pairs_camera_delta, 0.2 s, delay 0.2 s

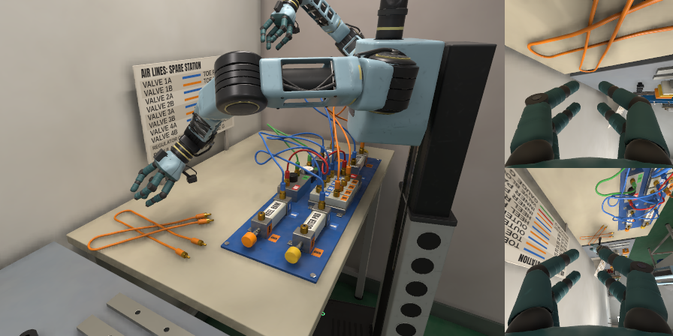R 63 -427 1051, -44 89 -10, 70 27 -66, 26, tips 19 -21 131, 19 21 131, -19 21 131, -19 -21 131. L -285 69 805, -67 74 -9, 52 37 -77, 26, tips 18 21 131, 19 -21 131, -19 -21 131, -19 21 131. Base. Camera 495, -2 -92 -40

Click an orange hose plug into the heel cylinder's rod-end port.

R: position x=+0 y=+0 z=+0 grip=+1 index index_x=+0 index_y=+0 index_z=+0 middle middle_x=+0 middle_y=-1 middle_z=+0 ring ring_x=+0 ring_y=+0 ring_z=+0 | L: position x=+0 y=+24 z=+13 rotation rx=-2.0 ry=+2.2 rz=+0.8 index index_x=+0 index_y=-1 index_z=+0 middle middle_x=+0 middle_y=+0 middle_z=+0 ring ring_x=+0 ring_y=+0 ring_z=+0 | base forward=+0 left=+0 turn_left=+0.0
